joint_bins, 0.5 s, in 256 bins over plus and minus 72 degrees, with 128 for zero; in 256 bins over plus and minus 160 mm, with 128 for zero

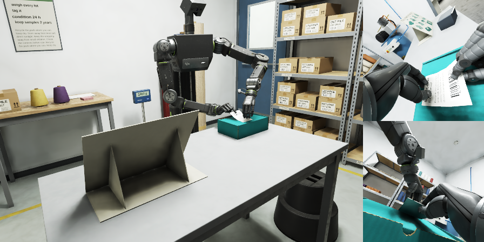R joints 7 2 -68 73 -105 -66 130, 432 93 910, 88 26 -39, 44 -17 88, 0, tips 13 38 103, 14 45 105, 6 38 53, -9 36 47, -19 36 43. L joints 58 46 -89 97 60 -30 6, 507 114 904, 4 -6 -100, -62 78 -8, 13, tips 13 -27 104, 17 -52 105, 4 -52 105, -11 -53 102, -23 -54 92. Torso joints 844. Base. Camera 1536 -723 1281, -88 37 -29, 40 91 -5

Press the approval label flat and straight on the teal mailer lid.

128 128 128 128 128 128 128 2 128 128 128 128 128 128 128 128 128 128 128 128 128 128 128 126 125 127 123 129 130 126 41 128 128 128 128 128 128 128 128 128 128 128 128 128 128 128 128 128 128 128
